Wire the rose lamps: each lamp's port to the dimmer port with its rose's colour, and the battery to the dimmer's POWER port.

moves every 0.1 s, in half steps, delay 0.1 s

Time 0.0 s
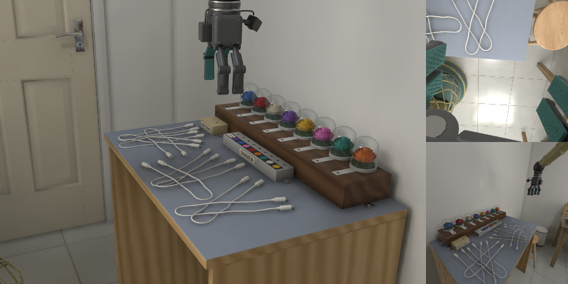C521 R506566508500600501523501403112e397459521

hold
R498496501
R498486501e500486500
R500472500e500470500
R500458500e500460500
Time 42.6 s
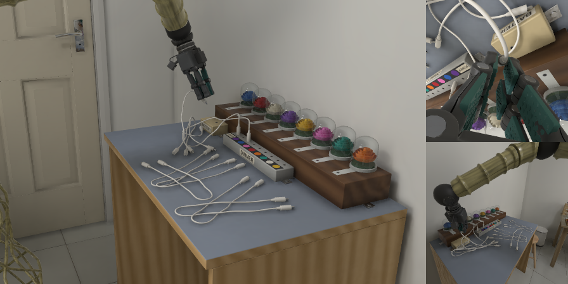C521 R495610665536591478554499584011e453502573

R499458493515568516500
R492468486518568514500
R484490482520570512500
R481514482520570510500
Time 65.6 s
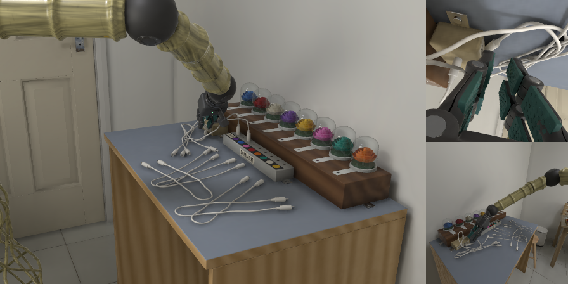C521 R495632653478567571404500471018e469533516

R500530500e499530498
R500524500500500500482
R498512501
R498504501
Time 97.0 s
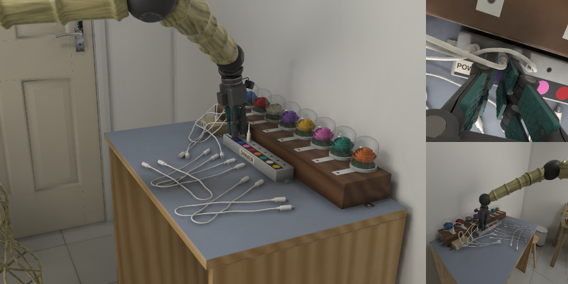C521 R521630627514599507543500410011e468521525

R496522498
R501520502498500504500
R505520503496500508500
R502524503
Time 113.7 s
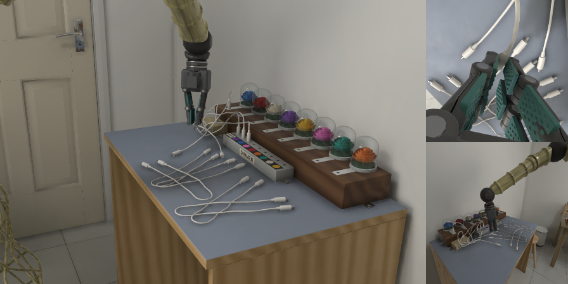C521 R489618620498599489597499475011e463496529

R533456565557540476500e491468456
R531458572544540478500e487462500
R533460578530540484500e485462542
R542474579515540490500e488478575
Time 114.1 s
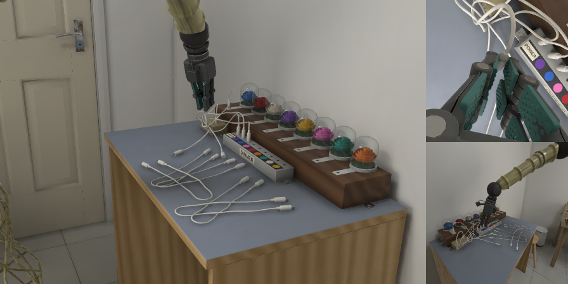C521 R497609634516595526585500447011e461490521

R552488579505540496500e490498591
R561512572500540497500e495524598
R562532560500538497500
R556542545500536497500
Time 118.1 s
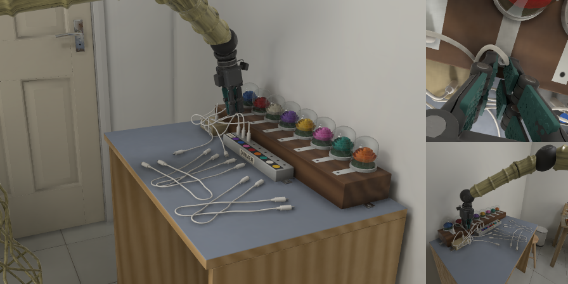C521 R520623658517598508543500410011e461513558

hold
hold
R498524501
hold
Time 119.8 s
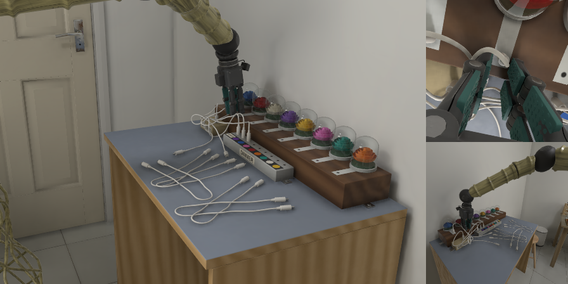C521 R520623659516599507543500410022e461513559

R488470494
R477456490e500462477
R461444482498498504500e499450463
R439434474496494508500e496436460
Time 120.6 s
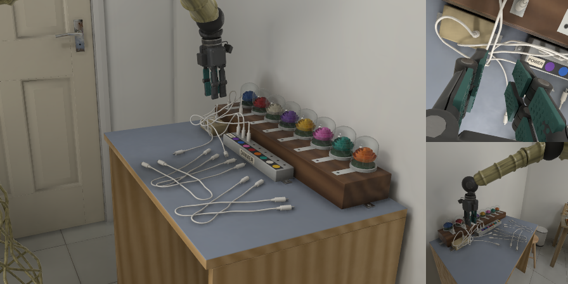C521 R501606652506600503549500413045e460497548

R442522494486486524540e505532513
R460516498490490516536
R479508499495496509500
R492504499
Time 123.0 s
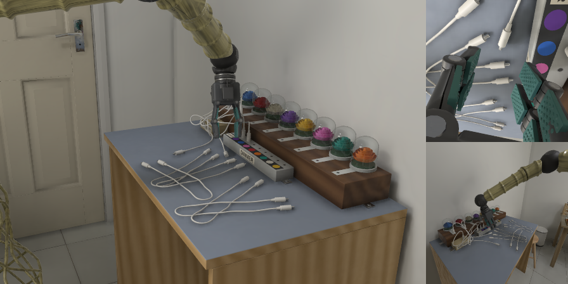C521 R513627611505593463599501514051e466513539

hold
hold
hold
hold
R500510500
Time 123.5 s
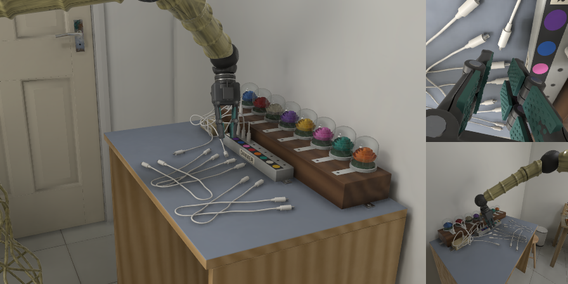C521 R513627611505593463599501514022e466513539

R500528500502502499500
R499540498
R499538498500502500500
R498530501e502526503
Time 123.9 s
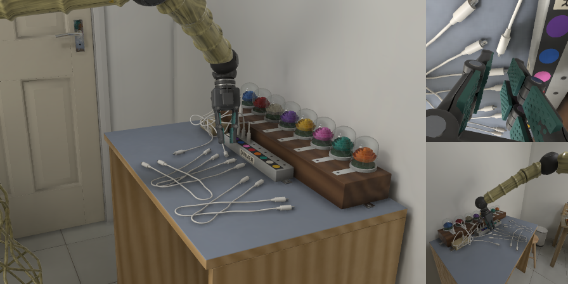C521 R513632610505593463599500513022e466515540

R498522501
R500518500
R500516500
R500514500
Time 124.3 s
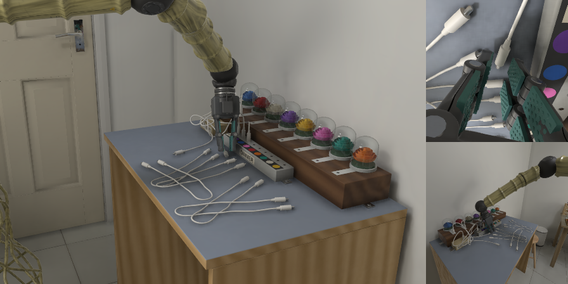C521 R512638610504593463599500513022e466520541

R500508500
R498504501494500499500
R494500502480500498500
R491498507469500496500
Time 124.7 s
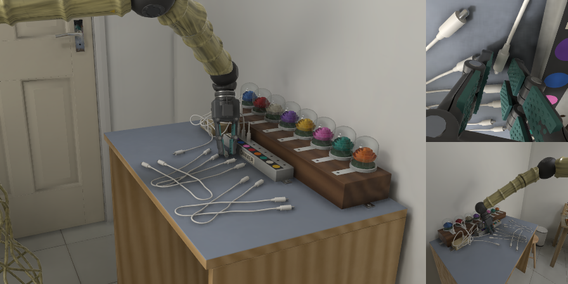C521 R513640610504592461599500512022e466521543

R487496510465500494500e482518580
R487498510462500494500e477528581
R488502507464500496500
R492504506472500497500
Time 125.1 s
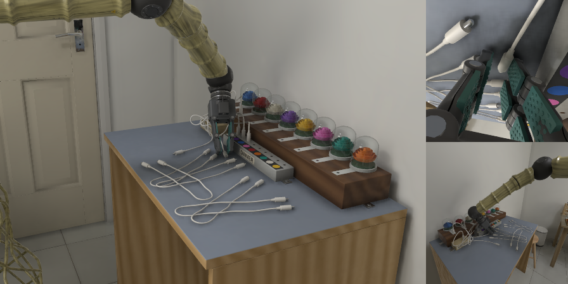C521 R510640612507580440599501512022e462525559

R495504504486500498500
R497506502497500500490
R497506500500500500490
R497506500500500500490
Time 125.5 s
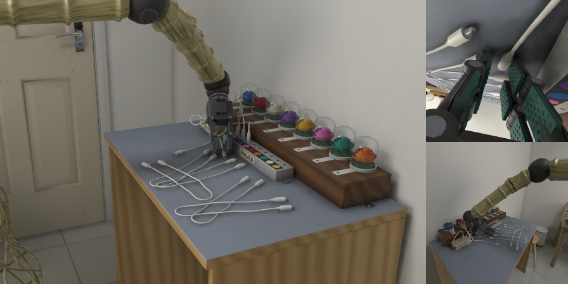C521 R510640613508571430599500512021e459528567

R501504502500500500494
R501504502503500500494
R502504499503500500494
hold
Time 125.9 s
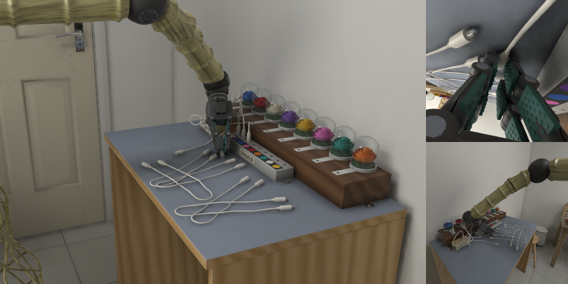C521 R509640613508571430599501512011e459528568

hold
hold
R502496496514500502500
R501484492531502504500
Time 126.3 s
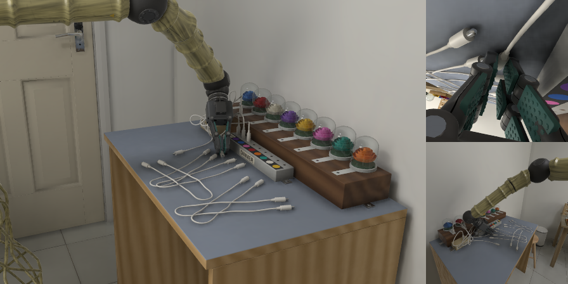C521 R509640613508571430599501512011e459528567

R505464486546510504500e533442383
R506450482559518504500e535442350
R510446477565530502500e529450333
R513450475566540499500e518466326
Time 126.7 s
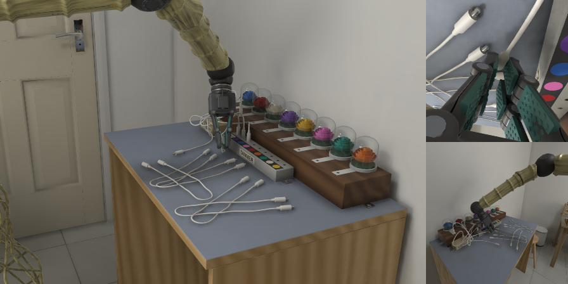C521 R510634610503589455600500506011e465517545

R515454470565544495500e506476320
R515460468564542491500e494484324
R518464465562542485500e483488333
R521470466558544480500e477494350
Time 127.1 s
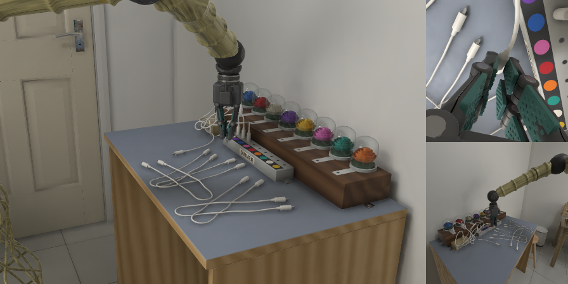C521 R513624604501600500597499475011e466511509

R526482477545544483500e480496399
R531490488530544487500e487492451
R537500502515544490500e498488501
R537506509505542496500e506488533
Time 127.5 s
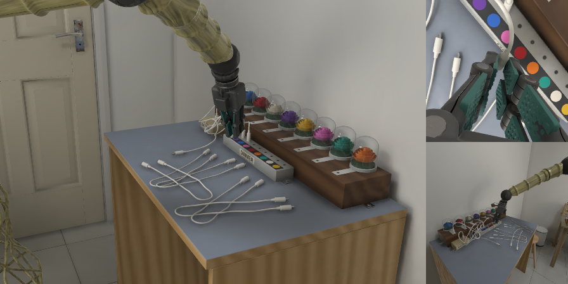C521 R519620599519594529583500444011e462509487

R535512516502542499500e509492547
R536516517499544498500e510498555
R529516518499542498500
R524512517499536498500
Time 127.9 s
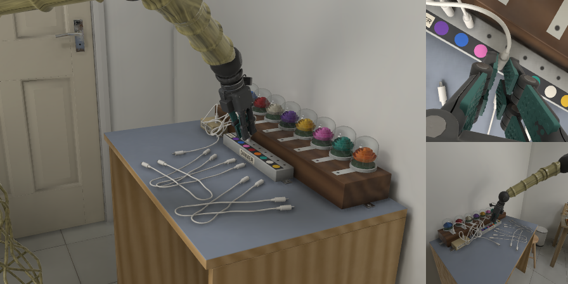C521 R527622601529593523561501421011e464508496

R514508512500524500500
R509504505500514500500
R504502502500508500500
hold
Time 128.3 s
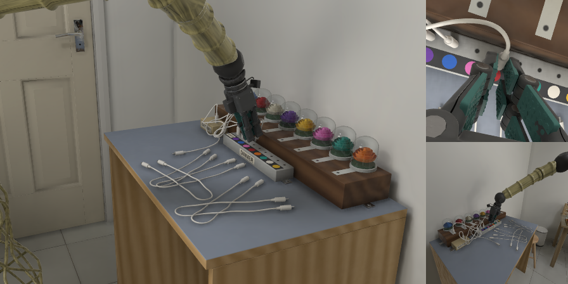C521 R531624604533593517545501411011e465508504

hold
hold
R505516503
R512530506e506526511
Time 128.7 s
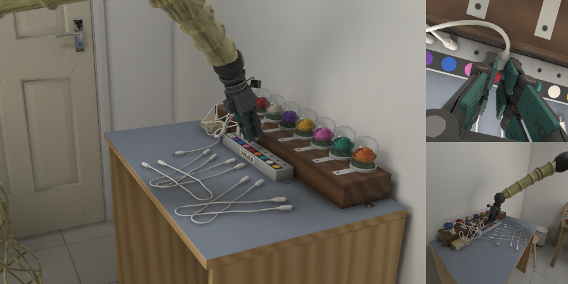C521 R531625604533593516543500410011e465508504

R516526508e507530512
R517514509
R511514507
R502516503
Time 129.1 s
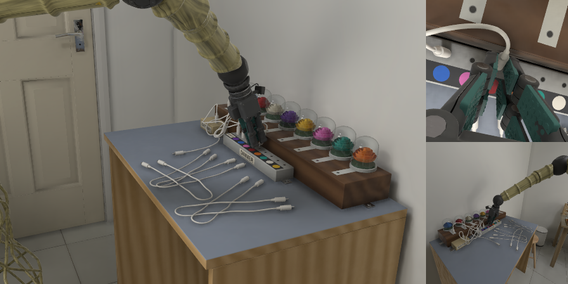C521 R534630606533593516543501410011e467513507

R500512500
hold
R496504498495500509500
R492502496491500517500
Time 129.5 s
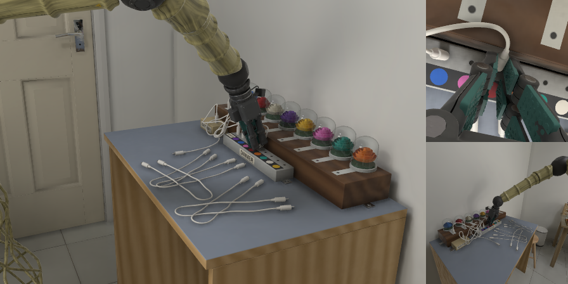C521 R535631606534593517543501410011e467514508

R488500494487500523500
R485498494488500524500
R488500494490500523500
R489502496492500519500
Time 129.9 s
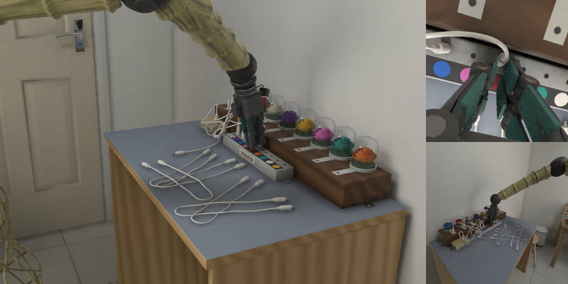C521 R533630605522597510543500410011e467515510

R492504496494500512500
hold
hold
hold
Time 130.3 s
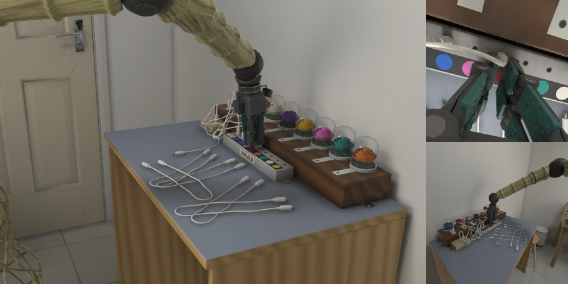C521 R532630605512599506543501410011e468517512

R496512498501500494500e501504494
R493516498504500489500
R493518498505500491500
R496520498
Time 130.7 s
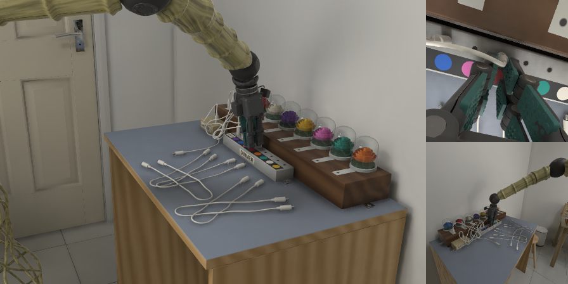C521 R532631604517598508543500410011e467516510

R501520502498500504500
R505522503496498508500
R504524502
R497526500
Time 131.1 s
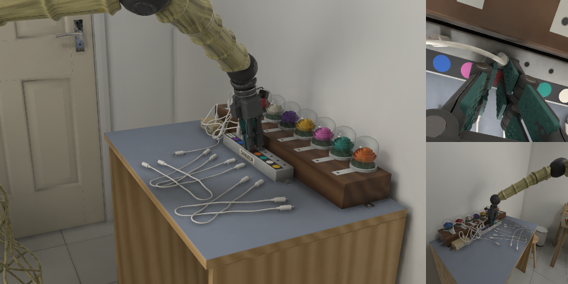C521 R532632605518598509543500410011e467517511

R497526500498500501500
R497526500
hold
hold
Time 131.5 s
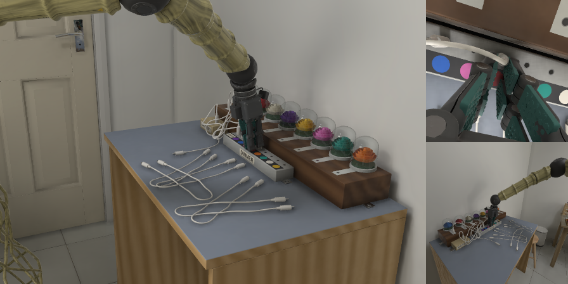C521 R532632605519598509543500410011e467516511

R498508501
R498496501498500507500
R498494501
hold
hold
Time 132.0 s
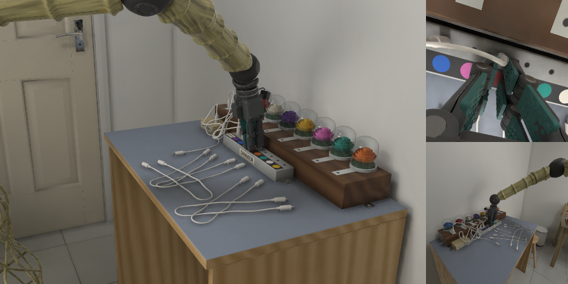C521 R532632605516598508543501410011e467516511

R498496501500500500511
hold
hold
hold
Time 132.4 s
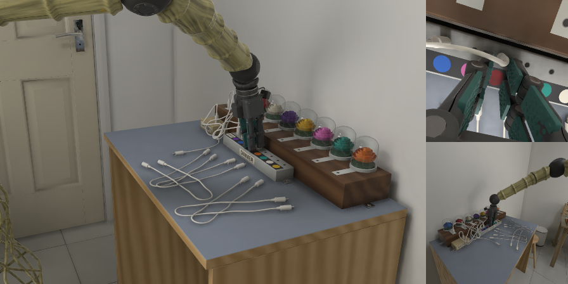C521 R532632605516598508543501410022e467516511

R499494498
R495484497e499494488
R485470494e497484480
R477456490
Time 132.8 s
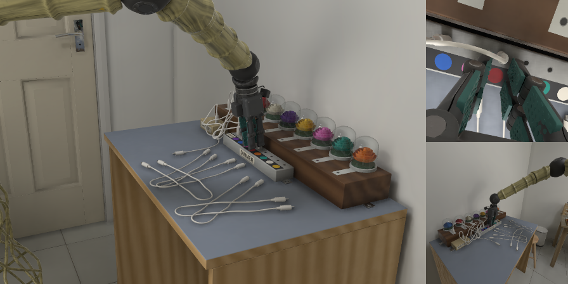C521 R532630604516598508543501410022e467515510

R458442485498500504500
R430434479494500512500e487450464
R406440487488500524529e490460480
R394462504480500539500e498484517
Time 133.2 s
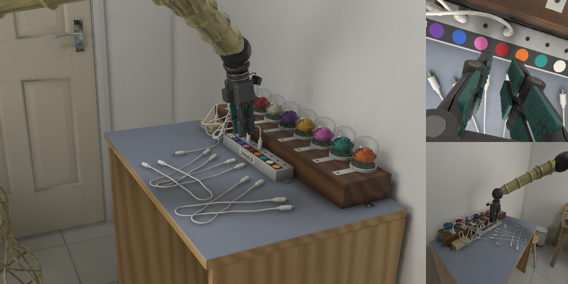C521 R524620602514599507543501410022e465506503

R392488524475498550500e508512552
R392510537475498555500e514534576
R394520543473500557500e514552586
R395524541472500558500e513568594
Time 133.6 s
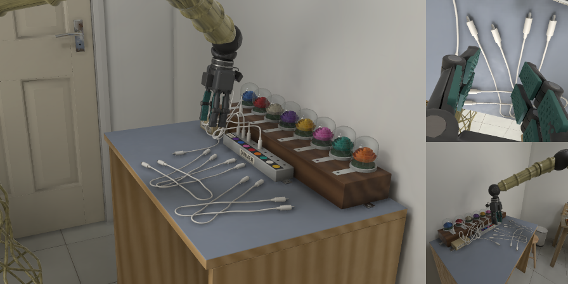C521 R499614605480598491543501410051e466506511

R410530537473500554500e508574588
R429540533477500548500e504580583
R454542523483500536500e501572566
R479536512488500524500e499560544
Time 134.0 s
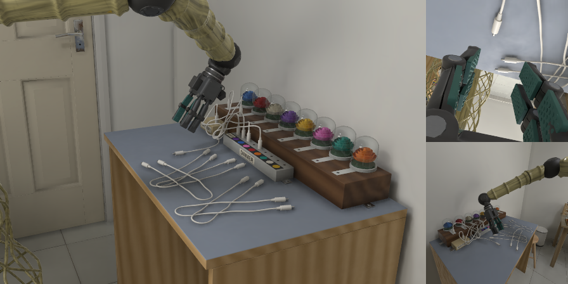C521 R482619612448582476543501410051e468521529

R492524503493500513500
hold
hold
hold
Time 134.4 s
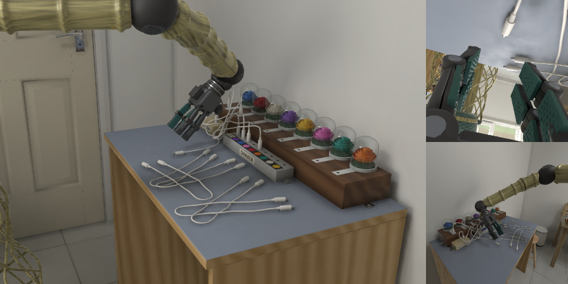C521 R477626614436571470543500410051e468529536

R500522500500502500471
R499544498500504500500
R497550500500504500500
R497540500
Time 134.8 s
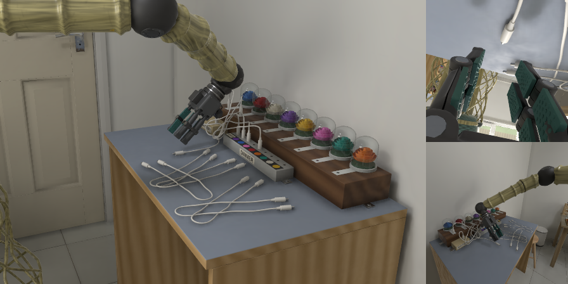C521 R477631614435570471542500409030e467532537

R497532500e498524501
R500526500
R502520499
R500514500
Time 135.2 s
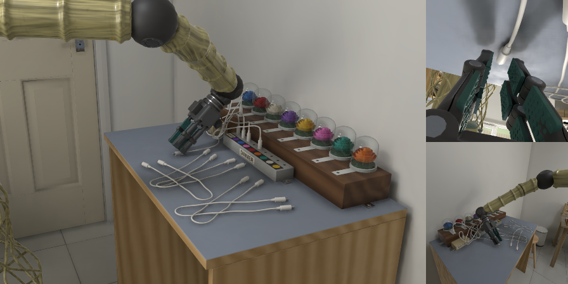C521 R477638614435570471541500409022e467537538

R498506501
hold
hold
R499504498500500500478
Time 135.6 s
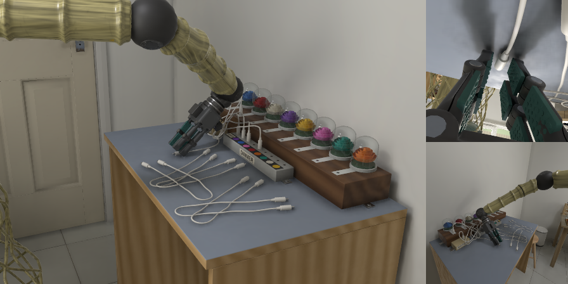C521 R477639614435571471541501409022e467538538

hold
hold
hold
R500504500
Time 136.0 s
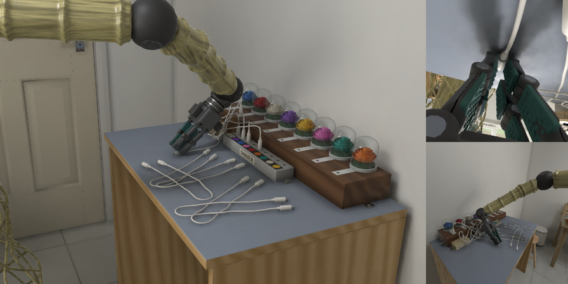C521 R477640614435571471541501409011e467538538

hold
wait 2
R499484498503500495500
R503462498506500488500
R520432497510500477500e506430459
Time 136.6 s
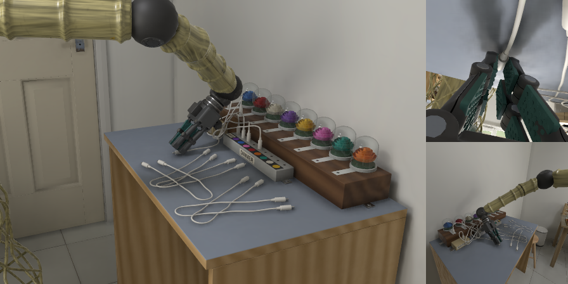C521 R477637614437573472541501409011e467536537

R540414499514500469500e502414448
R563416499517500464500e499410453
R578430500517500464500e495426458
R587440501519500462500e494436464
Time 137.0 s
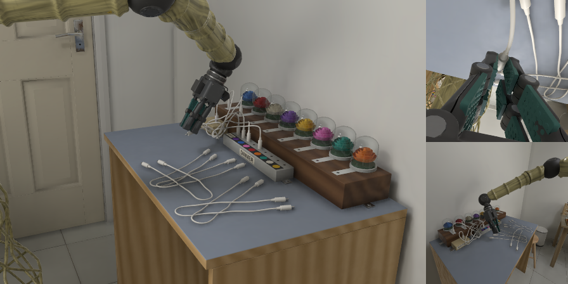C521 R487621613457588481541500409011e468519528

R590446498518498461500e492440463
R587448498518498461500e492448463
R588452499518500461500e492458463
R592462501519500460500
